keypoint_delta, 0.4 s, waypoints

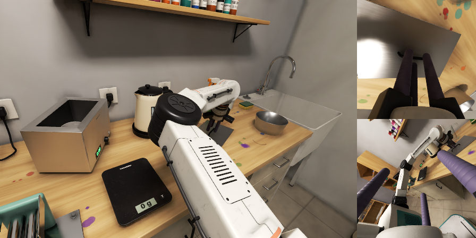R 553 124 280, -86 7 50, 51 6 86, 116. L 211 449 744, -4 95 30, 9 -30 95, 27. Camera 490, 4 48 88, 100 -9 0

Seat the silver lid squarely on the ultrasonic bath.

R500500500500500500500500500 L499518505499499501499499501
